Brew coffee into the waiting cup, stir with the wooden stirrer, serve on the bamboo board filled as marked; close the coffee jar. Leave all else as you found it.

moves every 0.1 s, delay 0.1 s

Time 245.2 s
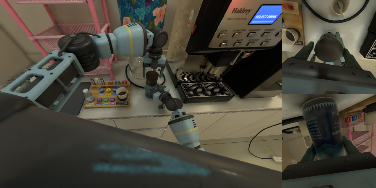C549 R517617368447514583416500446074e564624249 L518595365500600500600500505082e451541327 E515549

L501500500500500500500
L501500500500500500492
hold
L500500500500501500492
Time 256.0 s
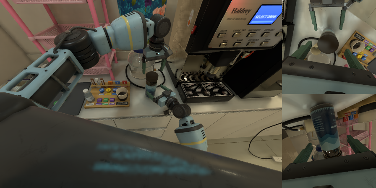C549 R526614351447514584416500446105e571629234 L516580359500600501405500468100e448535327 E515549

R513481477e499504483 L492483471e483490500
R510487484e492504488 L494490479
R505493493e494502494 L497495490
R502498499
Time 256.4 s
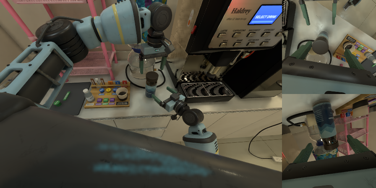C549 R531607344447514584416500446105e570631229 L514574350500600501405500468100e442532327 E515549

hold
R500500500
hold
hold
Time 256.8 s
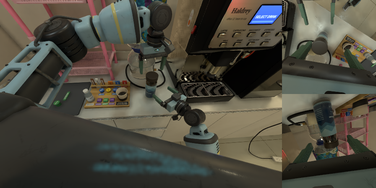C549 R531607344447514584416500446105e570631229 L514574350500600501405500468100e442532327 E515549

hold
hold
hold
hold
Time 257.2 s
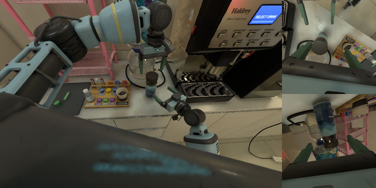C549 R531607344447514584416500446105e570631229 L514575350500600501405500468100e442532327 E515549

hold
hold
hold
hold
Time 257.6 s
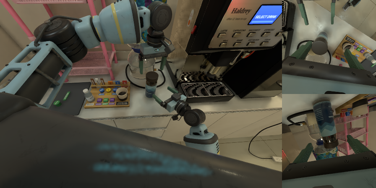C549 R531607344447514584416500446105e570631229 L514575350500600501405500468100e442532327 E515549

hold
hold
hold
hold
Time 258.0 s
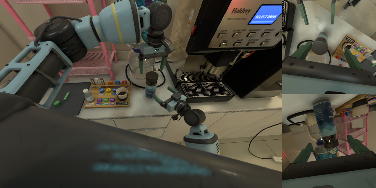C549 R531607344447514584416500446105e570631229 L514575350500600501405500468100e442532327 E515549

hold
hold
hold
hold
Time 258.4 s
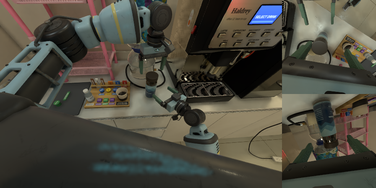C549 R531607344447514584416500446105e570631229 L514575350500600501405500468100e442532327 E515549

hold
hold
hold
hold
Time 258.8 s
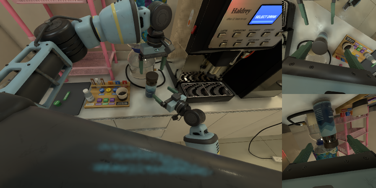C549 R531607344447514584416500446105e570631229 L514575350500600501405500468100e442532327 E515549

hold
hold
hold
hold
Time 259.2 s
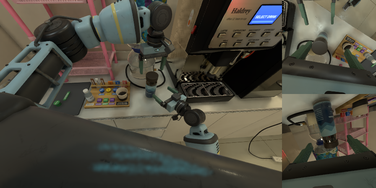C549 R531607344447514584416500446105e570631229 L514575350500600501405500468100e442532327 E515549

hold
hold
hold
hold
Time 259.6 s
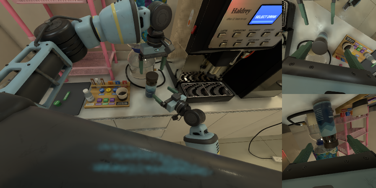C549 R531607344447514584416500446105e570631229 L514575350500600501405500468100e442532327 E515549

hold
hold
hold
hold
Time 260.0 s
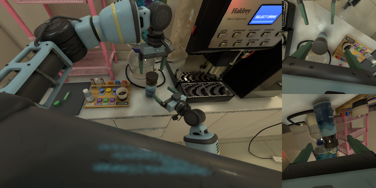C549 R531607344447514584416500446105e570631229 L514575350500600501405500468100e442532327 E515549

hold
hold
hold
hold
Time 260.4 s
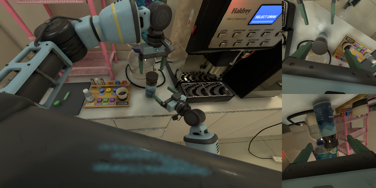C549 R531607344447514584416500446105e570631229 L514575350500600501405500468100e442532327 E515549

hold
hold
hold
hold
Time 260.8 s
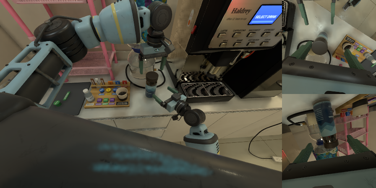C549 R531607344447514584416500446105e570631229 L514575350500600501405500468100e442532327 E515549

hold
hold
hold
hold
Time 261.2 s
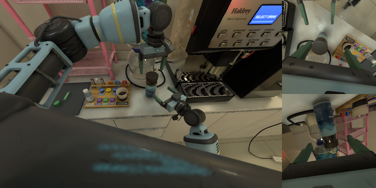C549 R531607344447514584416500446105e570631229 L514575350500600501405500468100e442532327 E515549

hold
hold
hold
hold
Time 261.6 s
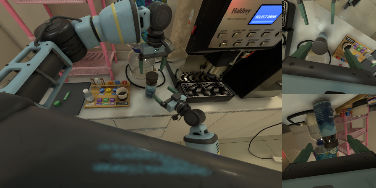C549 R531607344447514584416500446105e570631229 L514575350500600501405500468100e442532327 E515549

hold
hold
hold
hold
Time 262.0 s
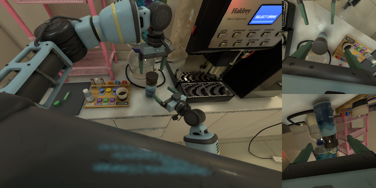C549 R531607344447514584416500446105e570631229 L514575350500600501405500468100e442532327 E515549

hold
hold
hold
hold
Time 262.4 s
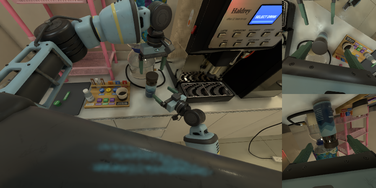C549 R531607344447514584416500446105e570631229 L514575350500600501405500468100e442532327 E515549

hold
hold
hold
hold
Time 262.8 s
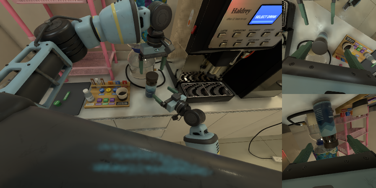C549 R531607344447514584416500446105e570631229 L514575350500600501405500468100e442532327 E515549

hold
hold
hold
hold
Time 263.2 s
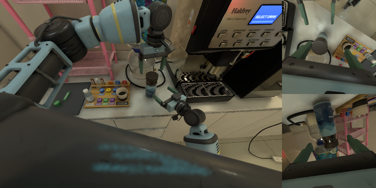C549 R531607344447514584416500446105e570631229 L514575350500600501405500468100e442532327 E515549

hold
hold
hold
hold
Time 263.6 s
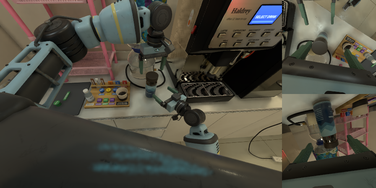C549 R531607344447514584416500446105e570631229 L514575350500600501405500468100e442532327 E515549

hold
hold
hold
hold
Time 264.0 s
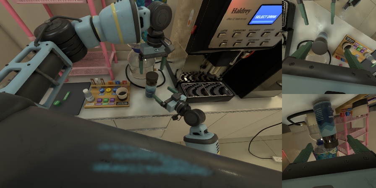C549 R531607344447514584416500446105e570631229 L514575350500600501405500468100e442532327 E515549

hold
hold
hold
hold
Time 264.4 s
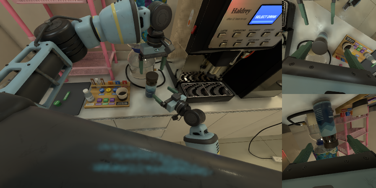C549 R531607344447514584416500446105e570631229 L514575350500600501405500468100e442532327 E515549

hold
hold
hold
hold
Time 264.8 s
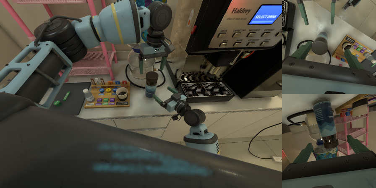C549 R531607344447514584416500446105e570631229 L514575350500600501405500468100e442532327 E515549

hold
hold
hold
hold
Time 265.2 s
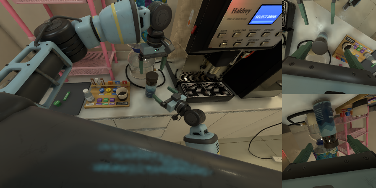C549 R531607344447514584416500446105e570631229 L514575350500600501405500468100e442532327 E515549

hold
hold
hold
hold
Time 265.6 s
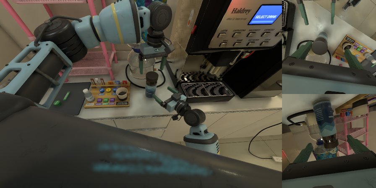C549 R531607344447514584416500446105e570631229 L514575350500600501405500468100e442532327 E515549

hold
hold
hold
hold
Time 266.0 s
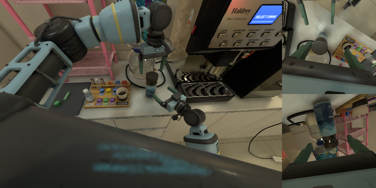C549 R531607344447514584416500446105e570631229 L514575350500600501405500468100e442532327 E515549

hold
hold
hold
hold
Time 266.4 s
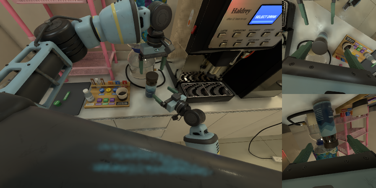C549 R531607344447514584416500446105e570631229 L514575350500600501405500468100e442532327 E515549

hold
hold
hold
hold
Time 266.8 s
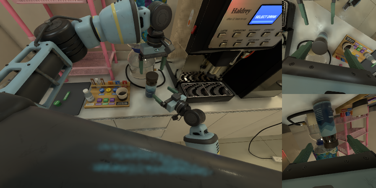C549 R531607344447514584416500446105e570631229 L514575350500600501405500468100e442532327 E515549

hold
hold
hold
hold
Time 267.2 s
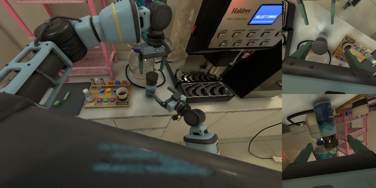C549 R531607344447514584416500446105e570631229 L514575350500600501405500468100e442532327 E515549

hold
hold
hold
hold
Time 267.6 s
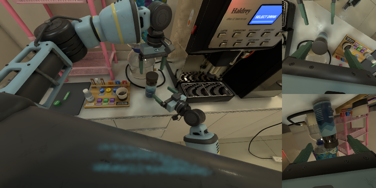C549 R531607344447514584416500446105e570631229 L514575350500600501405500468100e442532327 E515549

hold
hold
hold
hold
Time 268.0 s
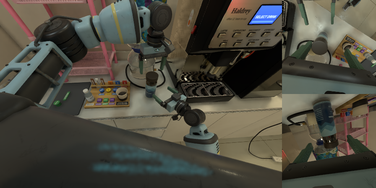C549 R531607344447514584416500446105e570631229 L514575350500600501405500468100e442532327 E515549

hold
hold
hold
hold
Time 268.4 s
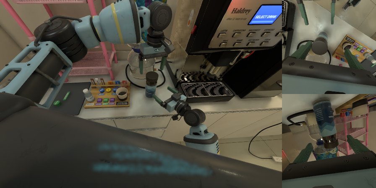C549 R531607344447514584416500446105e570631229 L514575350500600501405500468100e442532327 E515549

hold
hold
hold
hold
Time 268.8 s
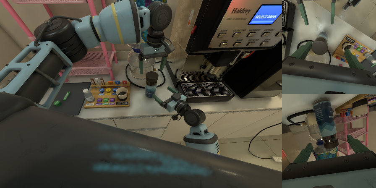C549 R531607344447514584416500446105e570631229 L514575350500600501405500468100e442532327 E515549

hold
hold
hold
hold
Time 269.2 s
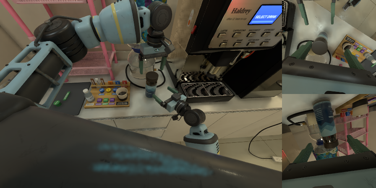C549 R531607344447514584416500446105e570631229 L514575350500600501405500468100e442532327 E515549

hold
hold
hold
hold
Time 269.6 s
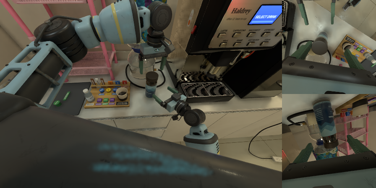C549 R531607344447514584416500446105e570631229 L514575350500600501405500468100e442532327 E515549

hold
hold
hold
hold
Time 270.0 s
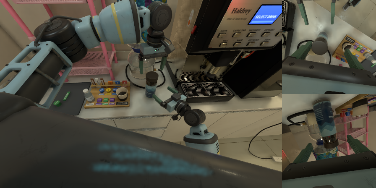C549 R531607344447514584416500446105e570631229 L514575350500600501405500468100e442532327 E515549

hold
hold
hold
hold
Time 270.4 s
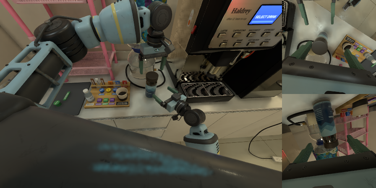C549 R531607344447514584416500446105e570631229 L514575350500600501405500468100e442532327 E515549

hold
hold
hold
hold
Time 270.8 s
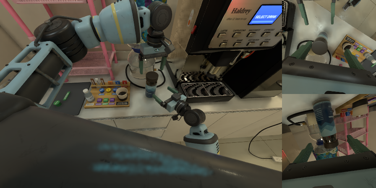C549 R531607344447514584416500446105e570631229 L514575350500600501405500468100e442532327 E515549

hold
hold
hold
hold
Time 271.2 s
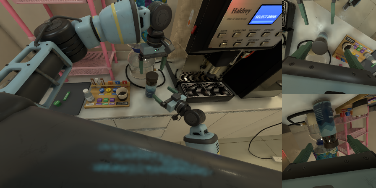C549 R531607344447514584416500446105e570631229 L514575350500600501405500468100e442532327 E515549

done
